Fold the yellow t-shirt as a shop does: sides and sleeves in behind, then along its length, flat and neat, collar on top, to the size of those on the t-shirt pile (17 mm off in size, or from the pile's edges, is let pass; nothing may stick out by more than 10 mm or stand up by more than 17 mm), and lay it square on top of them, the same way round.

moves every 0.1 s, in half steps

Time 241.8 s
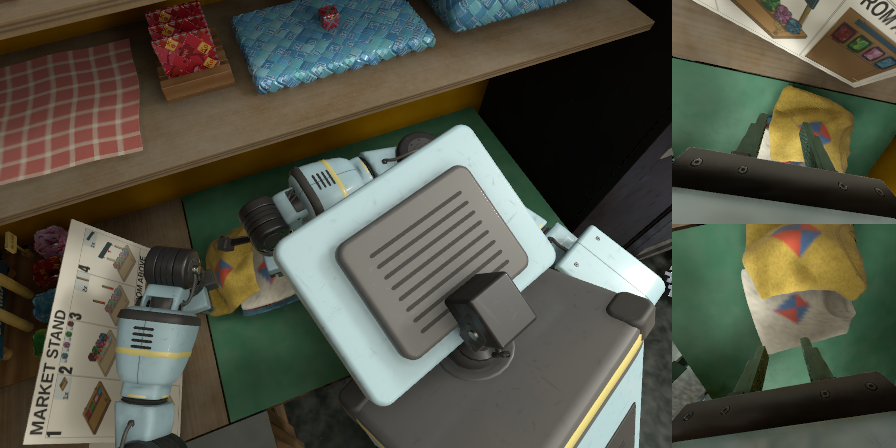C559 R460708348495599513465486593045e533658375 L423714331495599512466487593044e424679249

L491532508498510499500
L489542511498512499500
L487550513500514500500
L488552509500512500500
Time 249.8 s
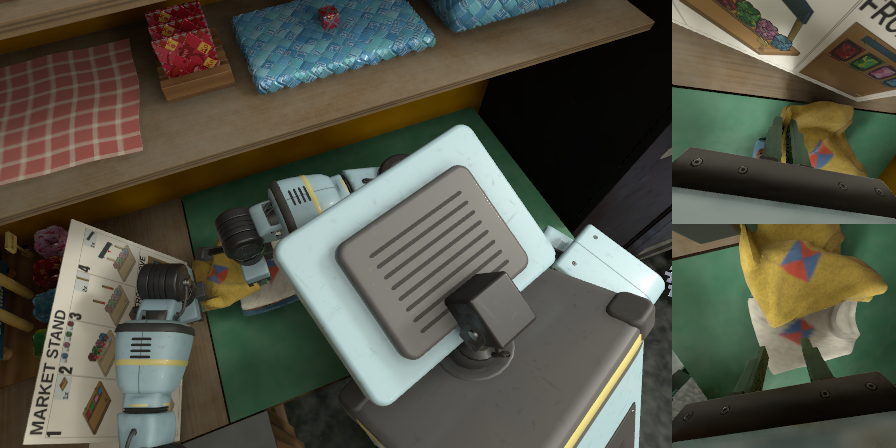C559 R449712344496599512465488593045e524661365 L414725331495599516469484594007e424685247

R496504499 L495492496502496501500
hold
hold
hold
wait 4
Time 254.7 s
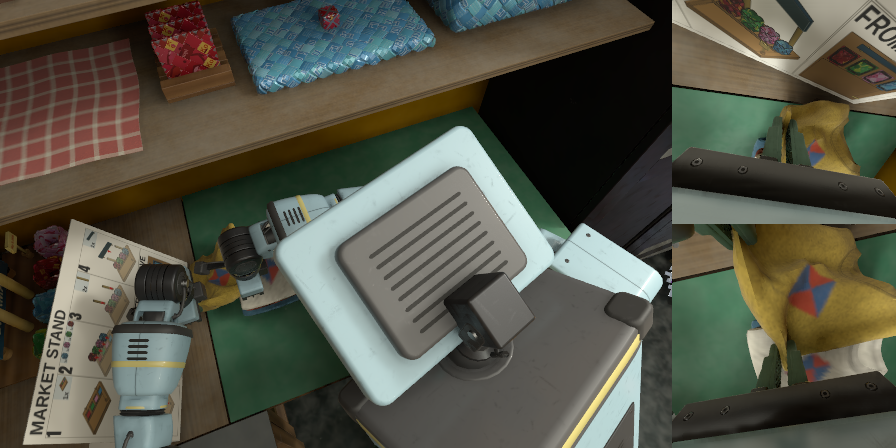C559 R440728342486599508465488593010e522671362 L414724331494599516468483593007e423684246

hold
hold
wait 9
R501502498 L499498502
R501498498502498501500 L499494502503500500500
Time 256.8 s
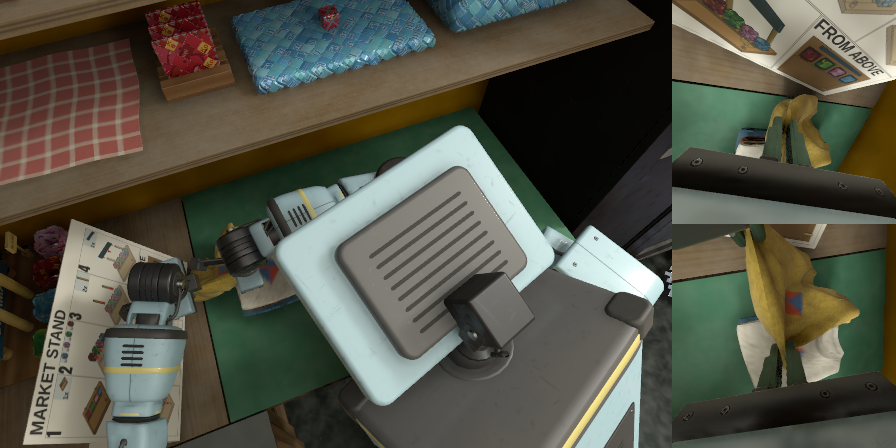C559 R440714346479594527466467588008e523660363 L412713335488594531466467588007e423681244

R499462517518500506500 L495468516516500505500
R501462518518500506500 L495466519518500506500
R500462520519500507500 L496466522519500507500
R498464522521500509500 L497466523521500509500
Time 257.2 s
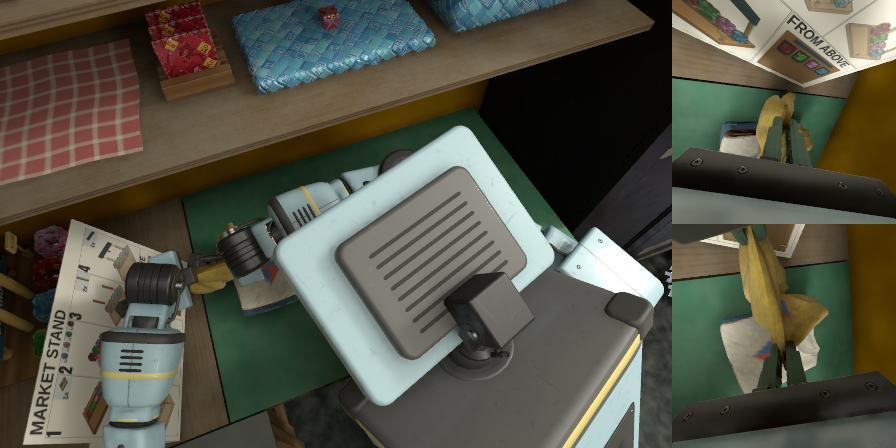C559 R440706350473588540468453582008e524655363 L411706340484588544468453583007e422681242

R498464526524500508500 L499466524521500509500
R498466526522500507500 L498464526521500509500
R499470524519500507500e507472498 L499470524519500507500
R500478520515502507500e507476498 L501476518518500506500
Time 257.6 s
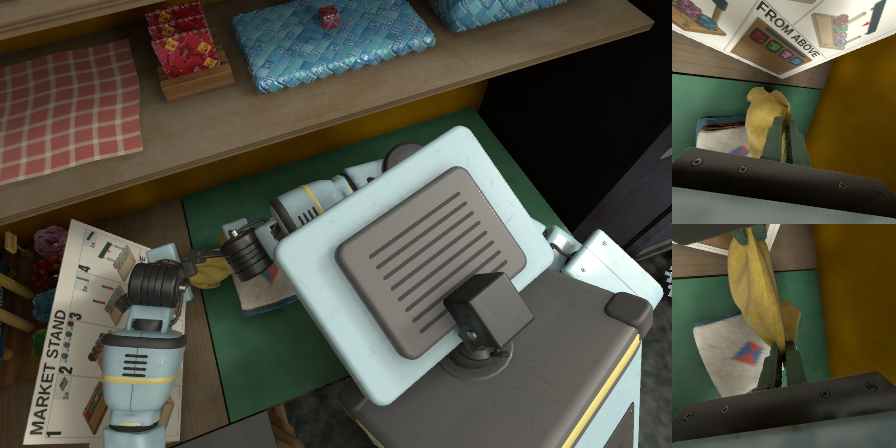C559 R440699356468579553471439574008e526649363 L411699345479580556471440574007e422681241

R500484513509502505500e503490500 L500482513512500504500
R499490507506500502500 L499490507508500503500
L499496504
hold
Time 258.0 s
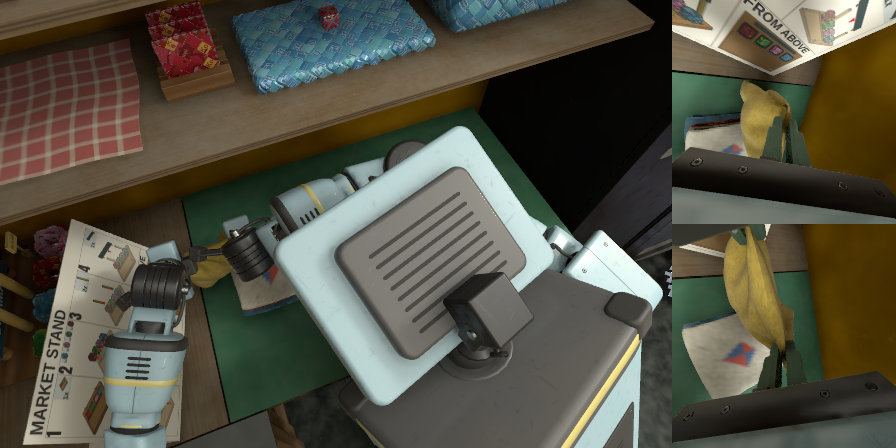C559 R440697357468576556473436572008e526648363 L411697347477576560473436571007e422681241

hold
hold
hold
hold
hold
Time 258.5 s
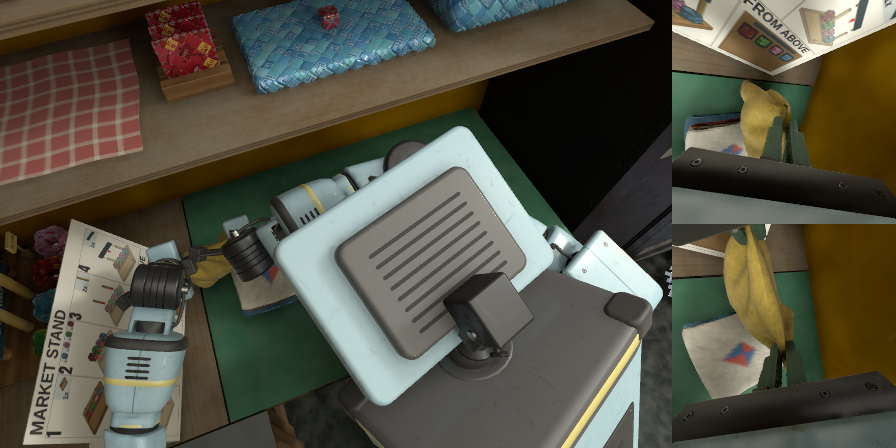C559 R440697357468576556473436572008e526648363 L411697347477577560473436571007e422681241

Re501512506
Re499532512
R499500502502500501500e493550512
Re494554511 Le500498500
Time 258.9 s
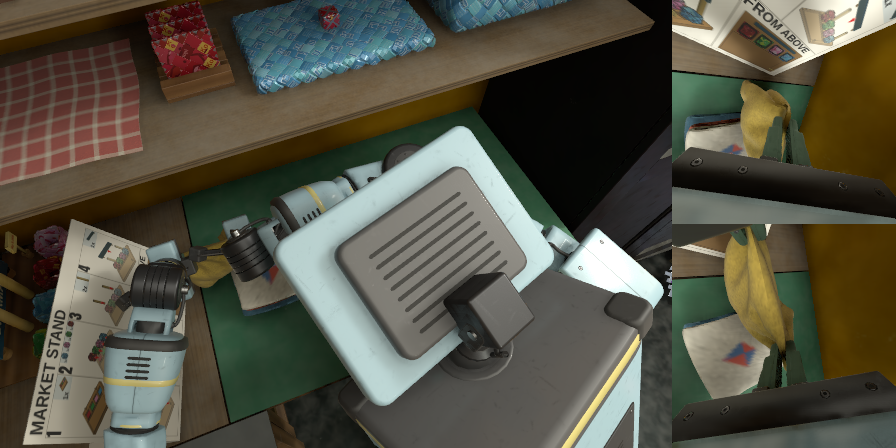C559 R440697357467576556473436572008e526654365 L411697347477577560473436571007e422681241

Re497550508
Re492554501
Re494546498
hold
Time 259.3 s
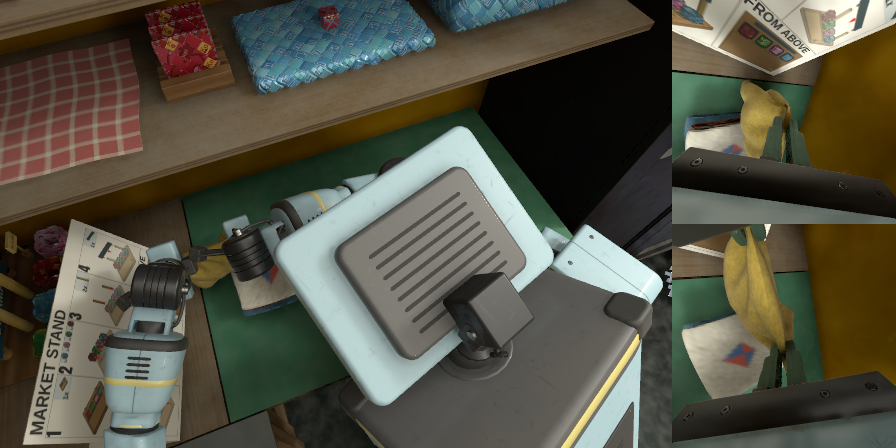C559 R440697357467576556473436572008e524665365 L411697347477577560473436572007e422681241

hold
hold
hold
hold
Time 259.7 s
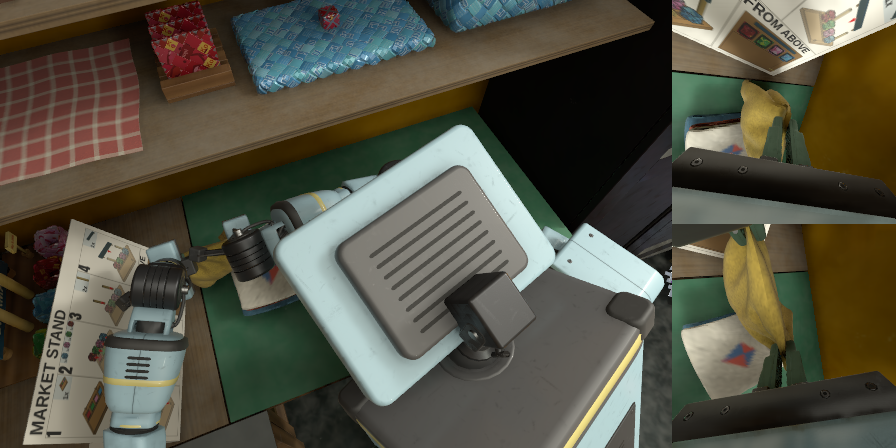C559 R440697357467576556473436572008e524666365 L411697347477577560473436571007e422681240

hold
hold
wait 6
R500498503503500500500 L499498502
R499494504504500501500 L499496504503500502500
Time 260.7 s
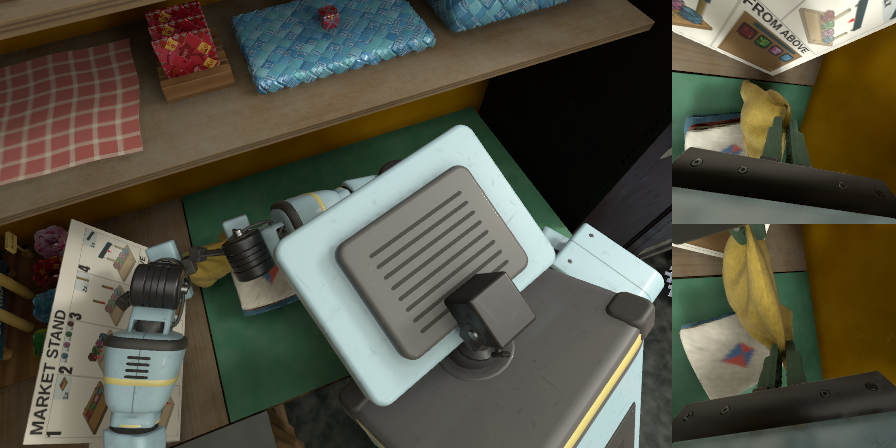C559 R440697357467576557473435571008e524666365 L411696347477576560473435571007e422681241

R499488507506500502500 L498490509508500503500
R500484510509500505500 L497484510510500503500
R498480516514500505500 L496480515512500504500
R497476520516500505500 L498476519515500507500
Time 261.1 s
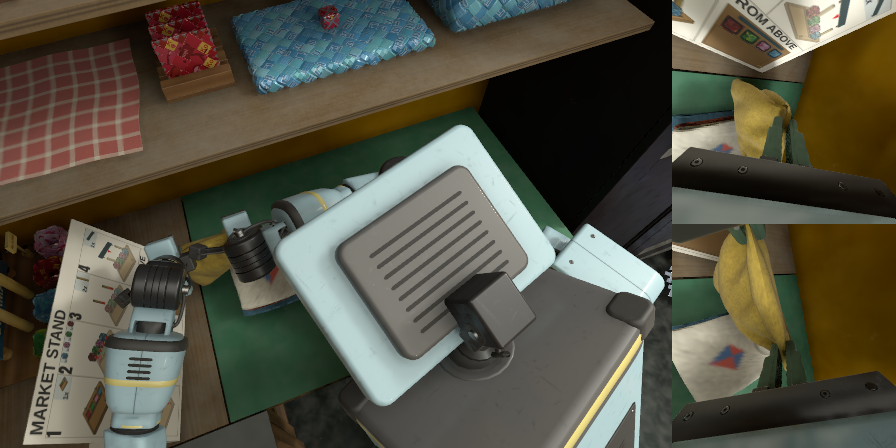C559 R439693360465570562475429565008e525664366 L410693350475571566475429566007e422681241

R499470524518500506500 L499470524519500507500
R502468527519500507500 L498466529521500509500
R502468530521500509500 L501468531521500509500
R501470531521500509500 L501472531521500509500
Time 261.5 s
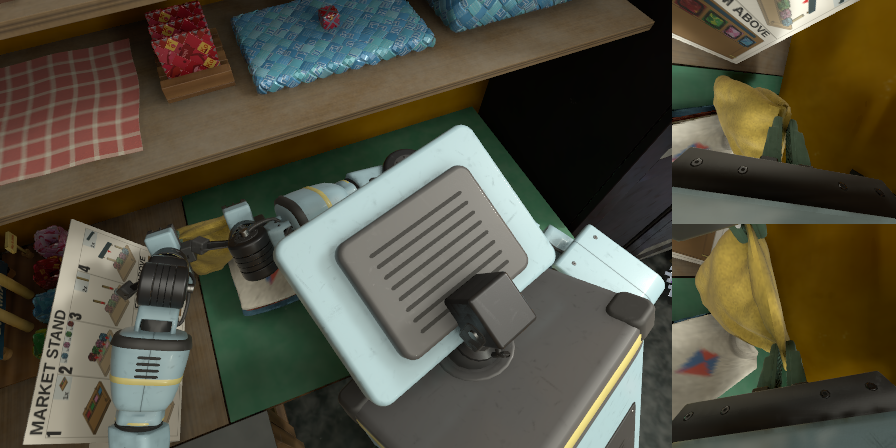C559 R439686366461558572479418554008e526661368 L410686356471558576479419554007e423682242

R501472531521500509500 L501472531521500509506
R504474531519500507500 L501474531519500507500
R506474532519500507500 L506474532519500507500
R509474535519500507500 L509474535519500507500
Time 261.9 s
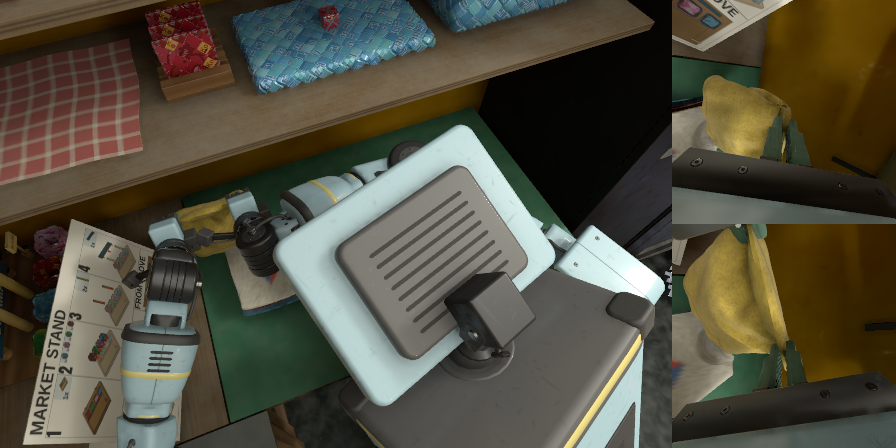C559 R440681373458544579484410541008e529658371 L411680363468544584484410542007e424685245

R510476536519500507500 L509476537519500507500
R512478537518502506500 L510480536519498507500e504510524
R513482535516502505500 L512482534517498508500
R516486535515500507500 L514486534515500507500
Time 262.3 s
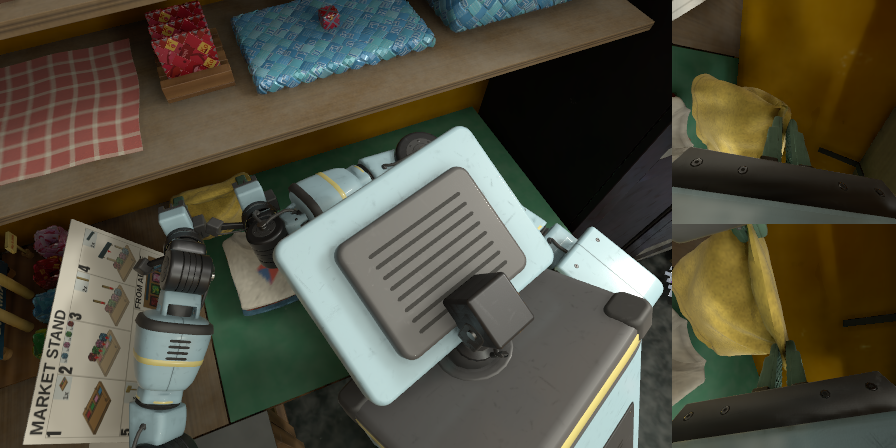C559 R443676381457531585489405529008e533657375 L414676371466531589489405529007e425687250

R518490532514500505500e523490523 L516492532512500504500
R520498530510500503500 L518498532510500503500
R519498527508500503500 L519498527509500505500
R520502526508500503500 L520502526508500503500
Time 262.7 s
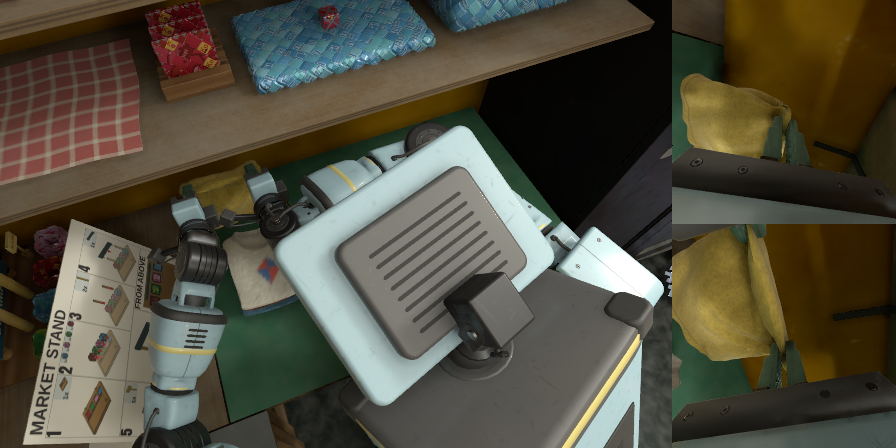C559 R447675388456524586492403522008e537656380 L418675378465524591492403522007e427690256

R520500523506500502500 L520500523506500502500
R518500519 L517498521504500501500
R515500514503500500500 L513500515
R511500511 L510500510502500501500
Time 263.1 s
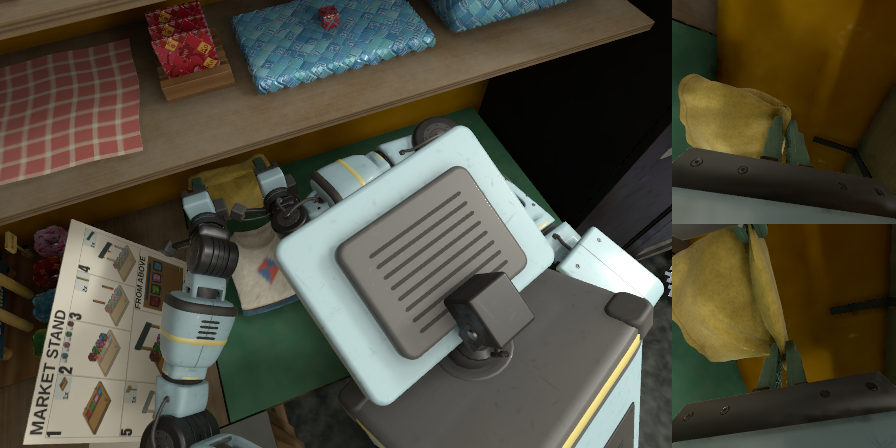C559 R450676392455521587492402520008e541656384 L422675382465521591492402520007e429693260

R507500508502500501500 L508500506e501496506
R506500505 L505500504
R503500502
hold
L500500500
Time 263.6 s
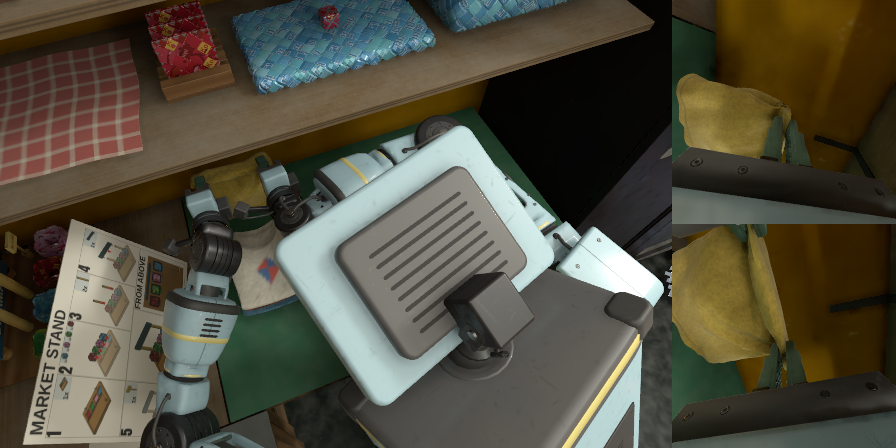C559 R451676393455521587493402519008e543657385 L422675382465521591493402520007e429692261

hold
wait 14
R500502500 L500502500
R500504500 L498504499
R498510499 L498508499
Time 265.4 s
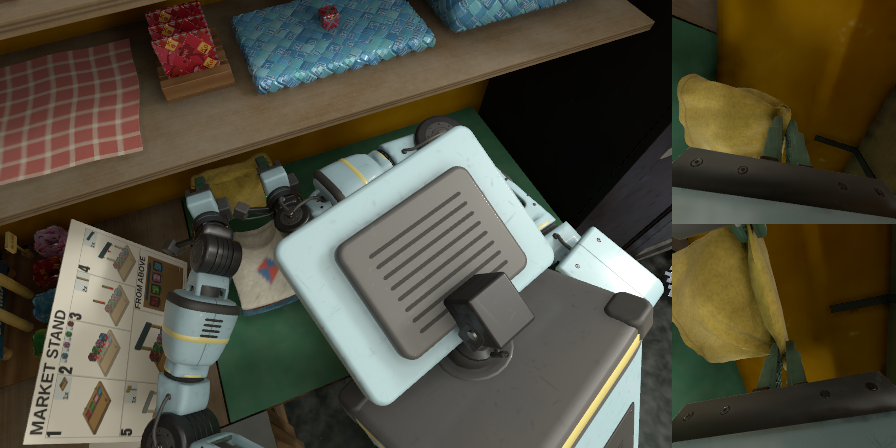C559 R451676393455521587493402519008e543657385 L422676382465521591493402520007e429693261

R497514498 L497514498
R497518498498500499500 L497520498
R497522498e497502498 L495522496498500499500
R497526498497500500500e495504496 L495526496
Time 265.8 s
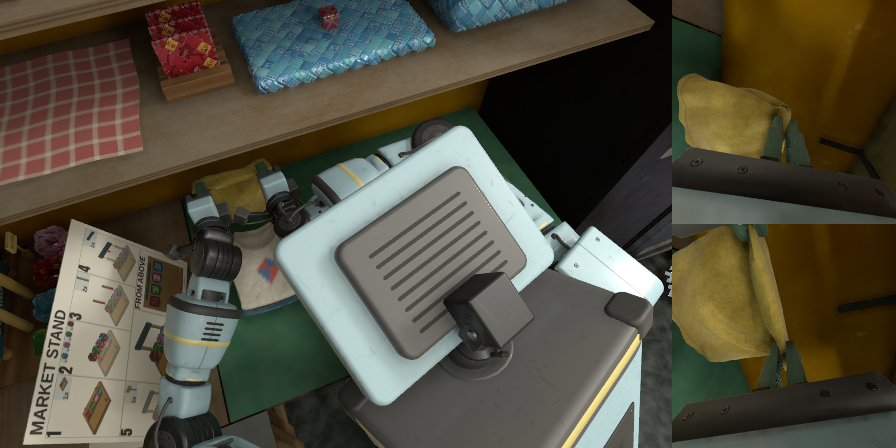C559 R450681392455522587492402520008e542658384 L422680382465522591492402520007e430695260

R496530495497500500500e494516498 L496532495496500499500
R498534493497500498500e496518499 L499534494496500499500
R502536491495500496500 L502534491494500498500
R504528485494500498500 L504528485494500498500
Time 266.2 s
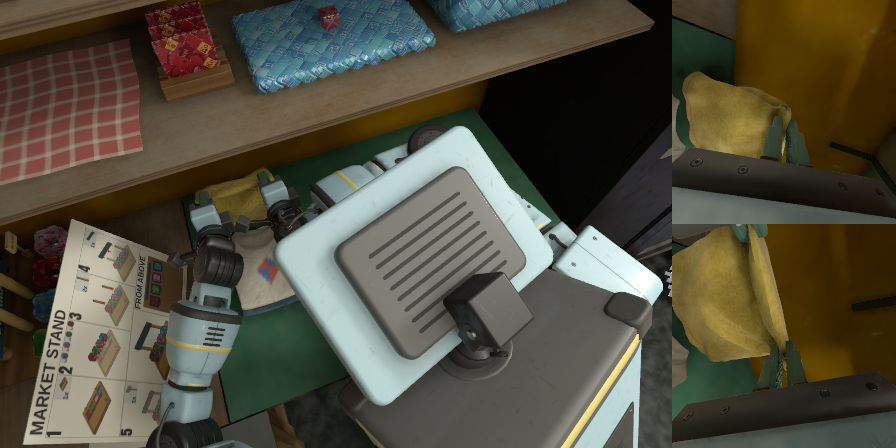C559 R450688391456526586491403524008e541662384 L422687380466526590491403524007e430697258

R507532478494500498500 L506532479492500497500
R508532473492500497500 L508534473492500497500e496506476
R510532470491500498500 L510532470492500497500e494502475
R513532470491500498500 L512532469491500495500
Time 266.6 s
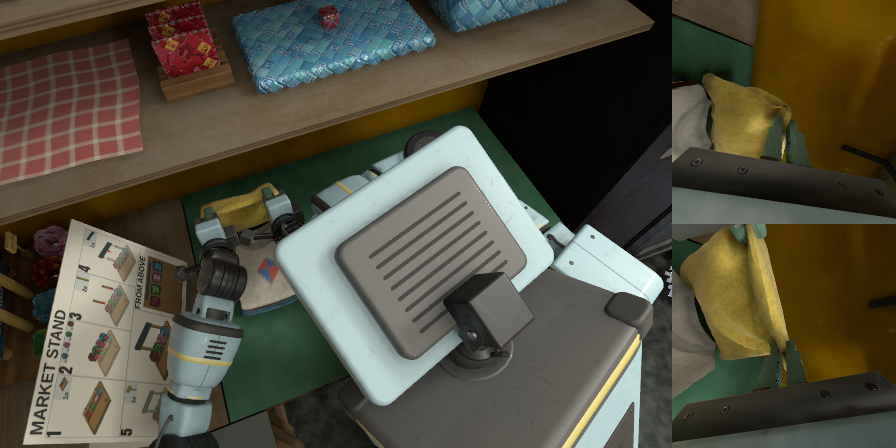C559 R452695384456532584489405530008e540665383 L423695374466532589488405530007e429699253

R513532470491500495500 L513532470491500495500
R512530469492502497500 L512530469492500497500
R512532469494502498500 L513530467494500498500
R513530467494500498500 L513530467494500498500
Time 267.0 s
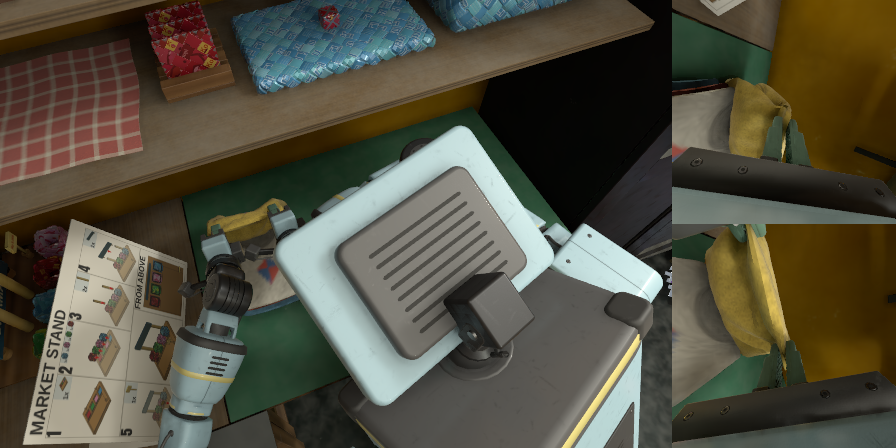C559 R455702378457537582487407535008e538669382 L426702367467537587486407535007e428701247

R514528465492500497500 L516528467492500497500
R515530464492500497500e492512491 L515530464491500498500e496502472
R515530464494500498500 L515530464493500499500e496500469
R514526465494500498500 L514526465494500498500
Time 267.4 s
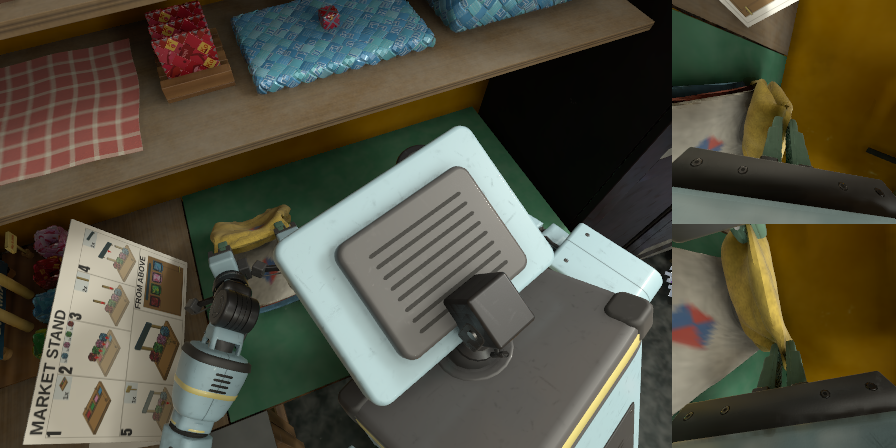C559 R459708370458542580485409540008e536672380 L430708359468542585485409540007e428702240

R513522470 L513522470495500496500
R511516476497500498500 L511518476497500498500
R509514482497500498500 L509514482
R507510488 L506508489497500500500
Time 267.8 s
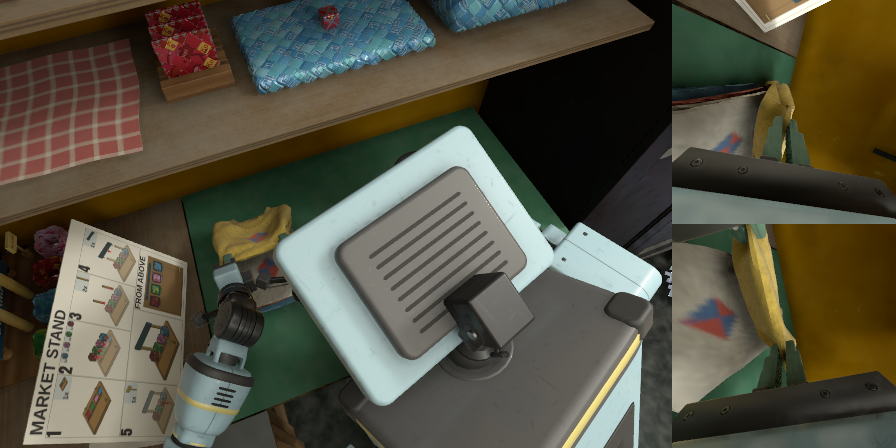C559 R461712365458545579484411542008e535675379 L432711354468545584484411542007e428704236

R503506492 L505504494
R501502496 L502502497
hold
hold
R500500500
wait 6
R501502498 L501502498
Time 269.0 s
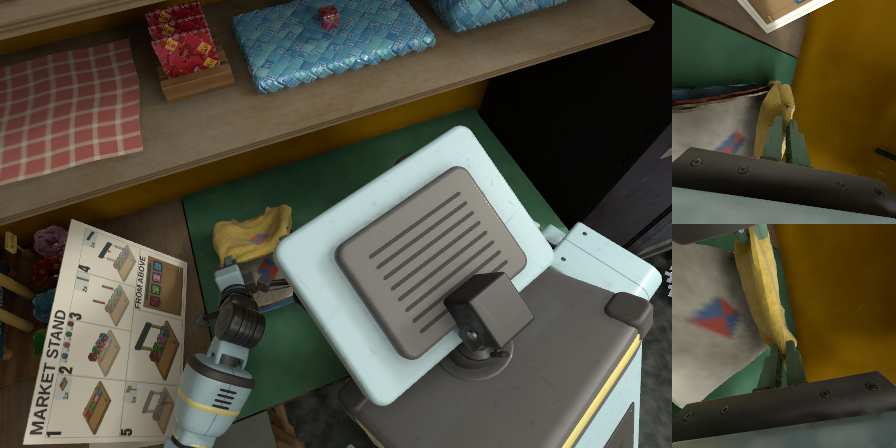C559 R461712364459545579484411542008e535676379 L432712353468545583484411542007e428704235

R504506495497500500500 L502506494498500499500
R505510491 L505510491
R507512488497500498500 L507514488497500498500
R508516483497500498500 L508516483496500499500
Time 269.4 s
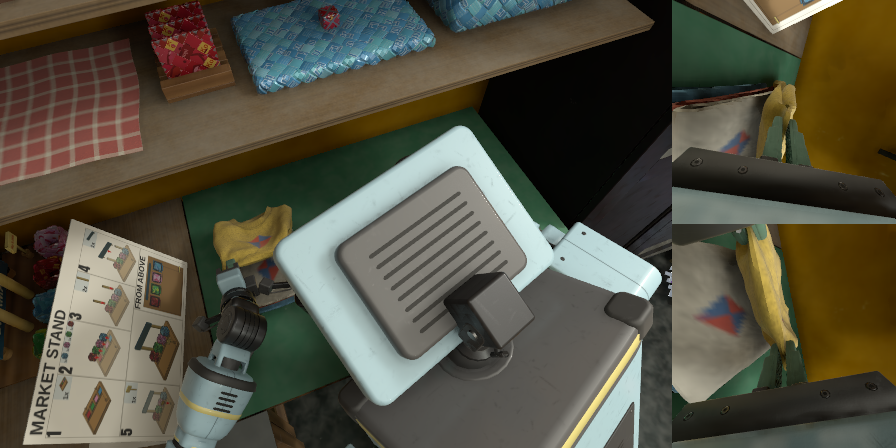C559 R462714362459546578483412544008e535677378 L433714352469547583483412544007e429705234

R510518480496500499500 L510518480496500499500
R512520479496500499500 L510518480496500499500
R510518480496500499500 L510518480497500498500e499498484
R510516480497500498500e493500492 L512516479497500498500e498496483
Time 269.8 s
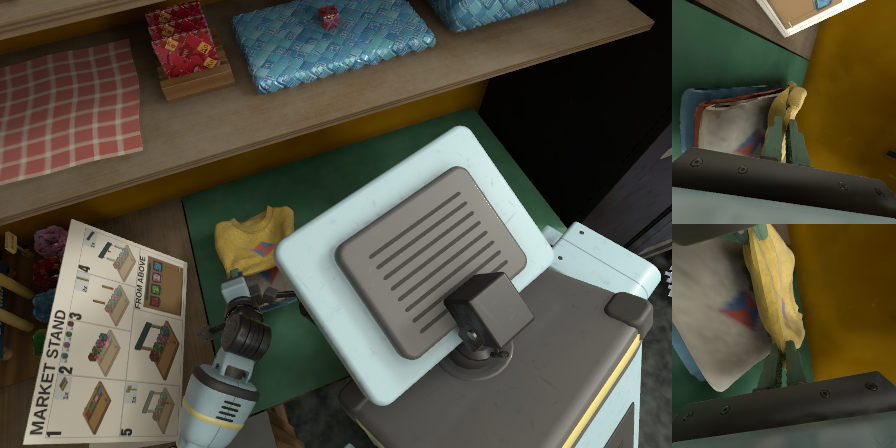C559 R464718358459549577483413546008e534681377 L436718347469549581482413546007e429705230

R512516479497500498500e490494490 L512516479496500499500
R510516477496500499500e489486489 L512516479496500499500
R512516479e489482489 L512514479497500498500
R510512480497500498500e489484489 L510514480497500498500
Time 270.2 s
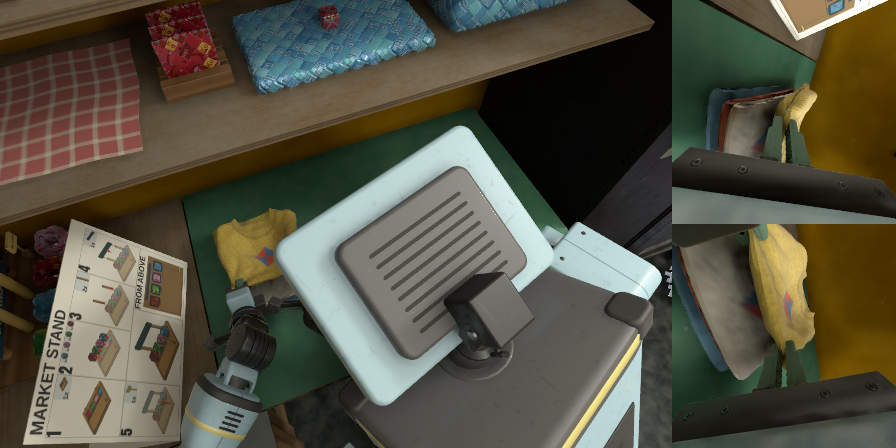C559 R467722353460551576482414548008e532678375 L438721343469552580481414548007e429705227

R509510482e490490490 L508512483
R505508486e492492491 L507508488497500500500
R503504492e495488496 L503504492
Re498490499 L501502496
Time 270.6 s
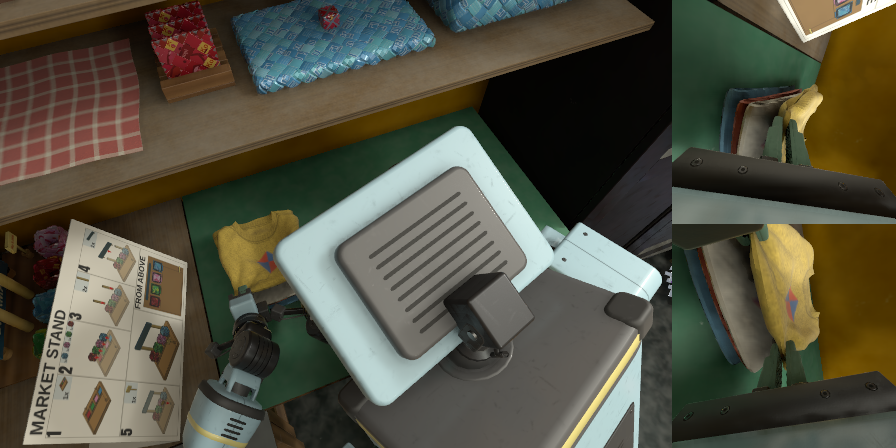C559 R468723350460552575481415549008e530675373 L439723340469553579481415550007e429705225

R500500500497500500500
R500500500
hold
hold
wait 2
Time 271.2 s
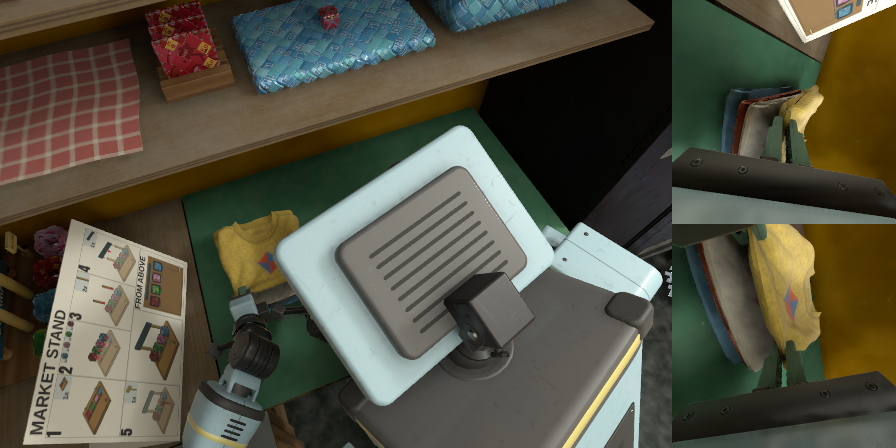C559 R468724350460553575481415550008e530675373 L439723339469553579481415550007e429705224

R502500494e493492492 L504500495
R504500488e492488491 L505500491
R504500485e492486491 L505500486
R504502488e493488492 L504502488
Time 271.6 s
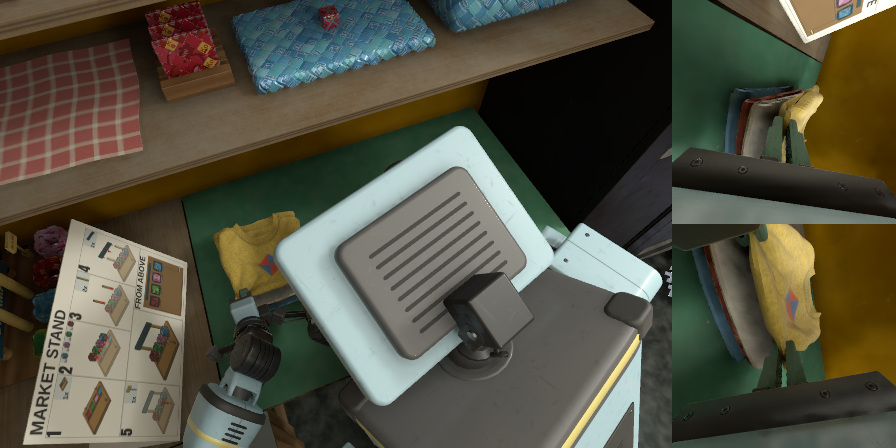C559 R469724348460553575481415550008e529673372 L440723338470553579481415550007e429705223

Re495492494 L502502491
R501500498
L500500500
hold
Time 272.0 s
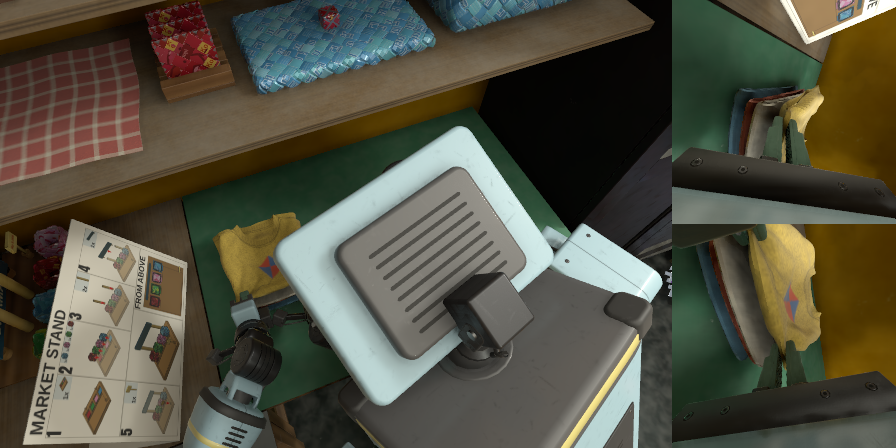C559 R469724347460553575481415550008e528672371 L441723337470553579481415550007e429705222

R500500500500500500518 L500500500500500500519
hold
L500500500
hold
hold
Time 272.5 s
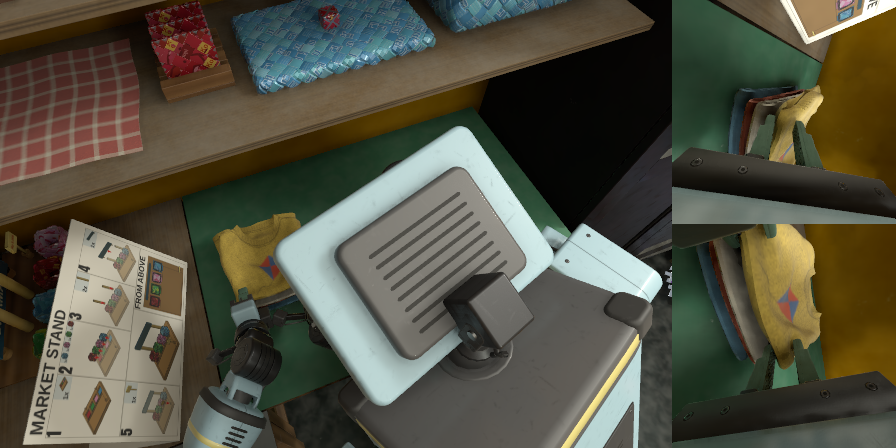C559 R469724347460553575481415550026e528672371 L441723337470553579481415550026e429705222

R502498494 L501498496
R504496488e493486489 L504496488
R507494478498500499500e488472483 L509494479497500498500
R509490472494500498500e489464484 L511490473494500498500
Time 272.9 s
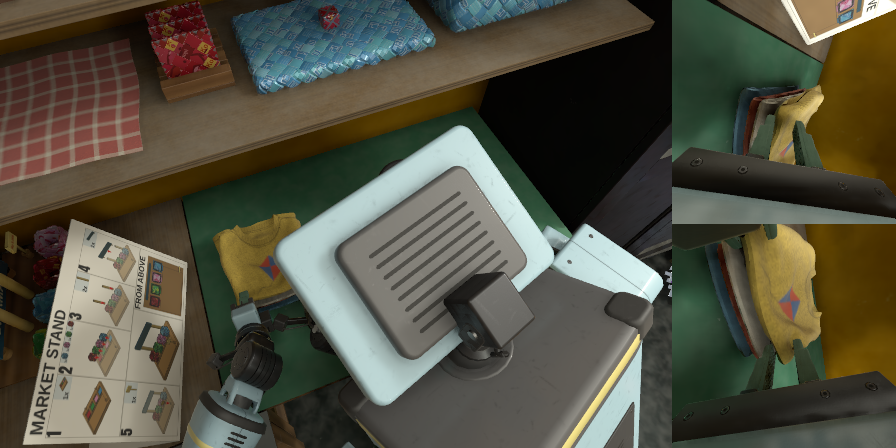C559 R471723344460554574481416551026e527669369 L442723333470555578480416551026e429704220

R510484475490500497500e494460488 L510484475490500497500
R507476481486500495500e501454496 L507476481486500495500
R506472489479500491500e513452510 L506472489481500493500
R502466497473500489500e521450519 L502466497475500490500
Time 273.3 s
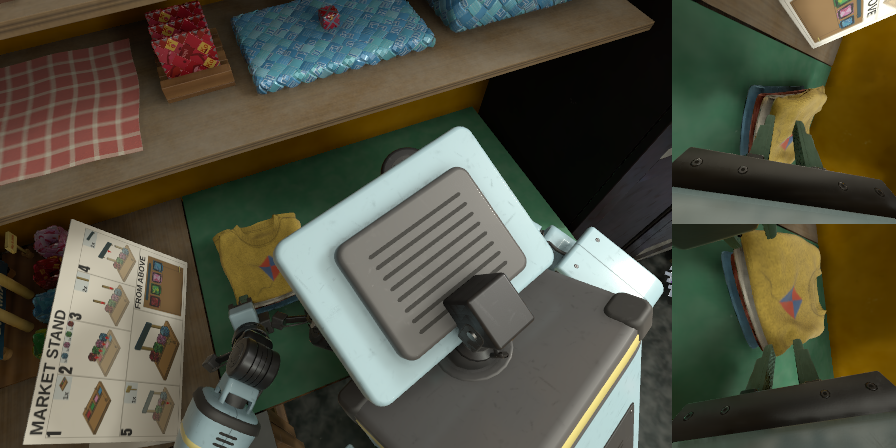C559 R472717340463565566477424561026e527659368 L443717330472565571477424561026e427699221

R500462500473500489500 L500464503471500488500
R499468504472500491500 L496468505471500488500
R495472514472500491500 L495472514471500488500
R490474525473500489500 L492474524473500489500
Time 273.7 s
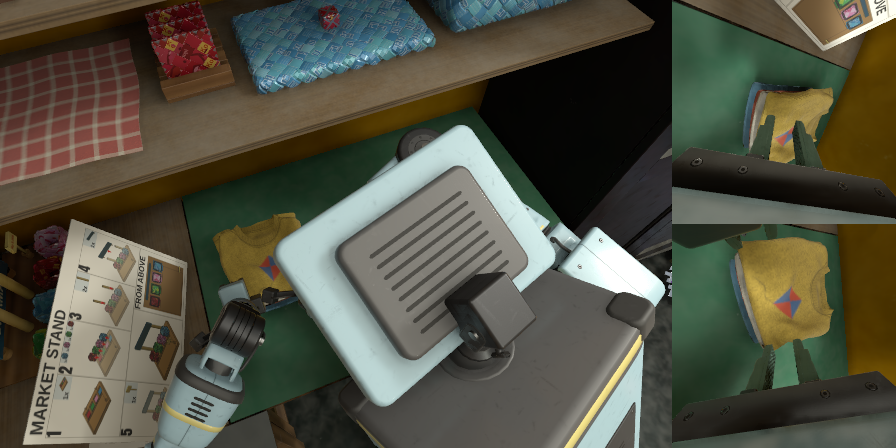C559 R471710342469580551471441575026e533654375 L442710332479581555471441575026e424692233

R490480530477500490500 L491480528477500490500
R490486530482500494500e525486520 L488484529482500494500
R490492523488500496500e519486515 L490490523488500496500
R493494515492500497500e511494509 L496494515492500497500
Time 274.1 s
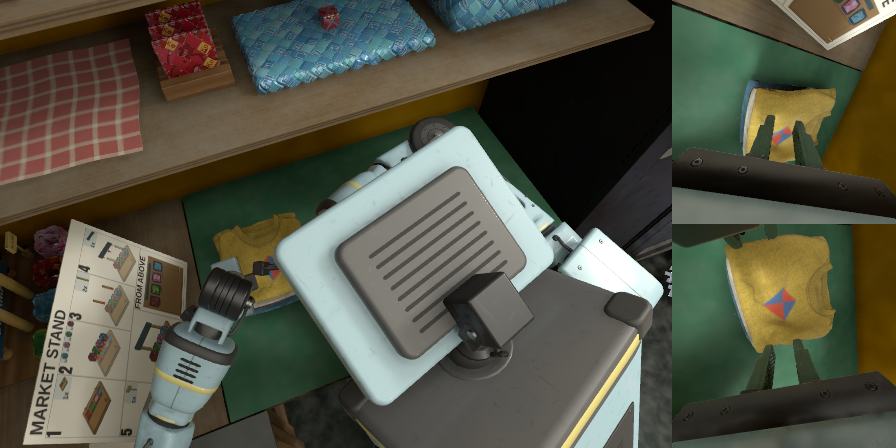C559 R469707348473587541469452582026e539653380 L440707337483588545469452582026e424688245

Re506496505
hold
R500498500
hold
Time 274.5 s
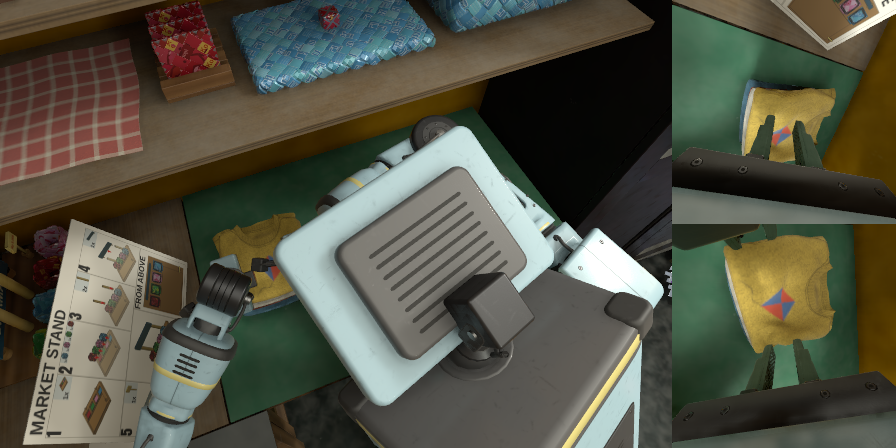C559 R469707348473588540468453582026e539652381 L440707338483588544468453582026e424687246

R499500502500500500519 L499500502500500500519
R498500506498500499500 L497500508498500499500
R497500513494500498500 L493500515494500498500
R495502526488500496500 L488502526490500497500
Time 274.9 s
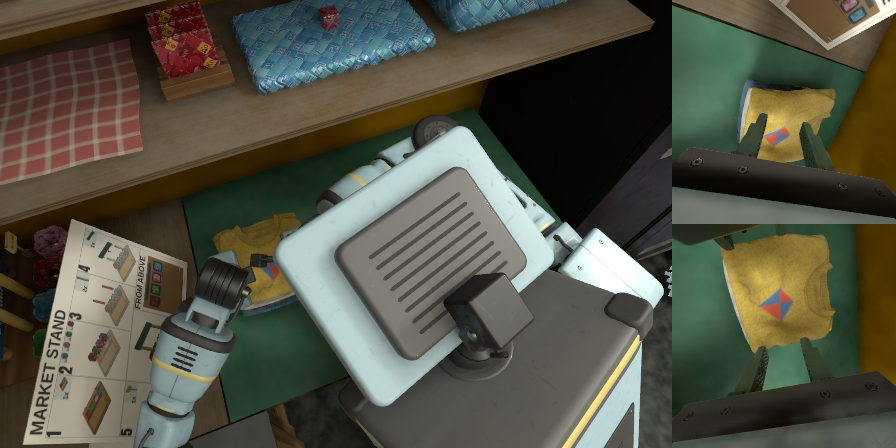C559 R469707350475589537468456584045e540653381 L439707340484590541468456584045e424687248

R491502541484500495500 L483502538486500495500
R489504550481500493500 L480504548483500492500
R487504553479500491500 L478504554482500494500
R487504553479500491500 L477506553482500494500
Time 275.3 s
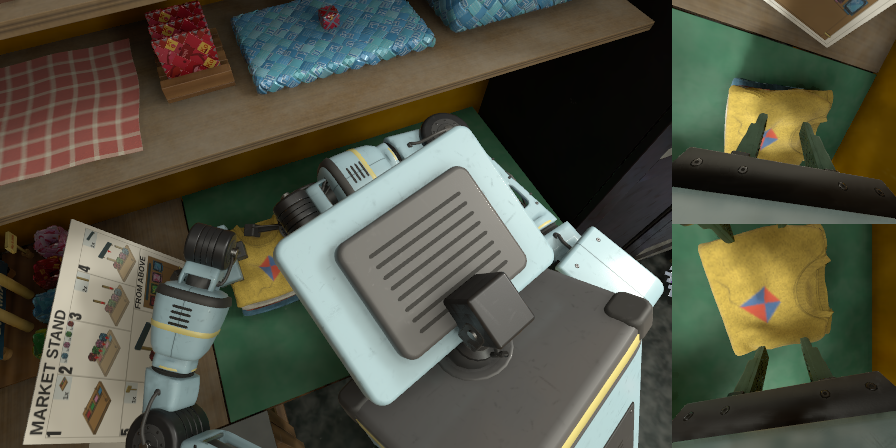C559 R466708361480595523466471589045e544657386 L435708351489595529466469589045e428684261

R488504554479500491500 L477508553485500493500
R488508551481500493500 L480510553486500495500
R486516550481500493500 L480516553485500496500
R488522549479500491500 L480520553487500497500
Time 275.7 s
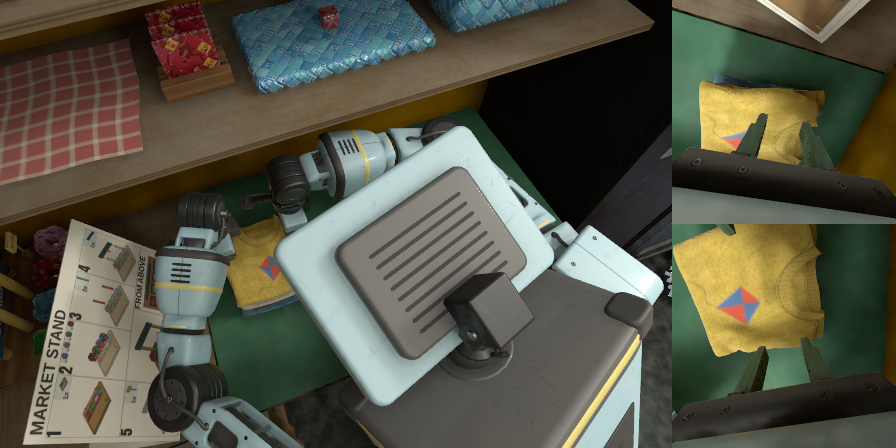C559 R463710372486599508464488593045e546661388 L430711362494598517465481592045e434679276

R489528547480500490500 L481526551488500496500
R488530541485500491500 L483528545491500495500
R490528533486500492500 L485526539494500498500
R493520522492500494500 L488518526496500499500
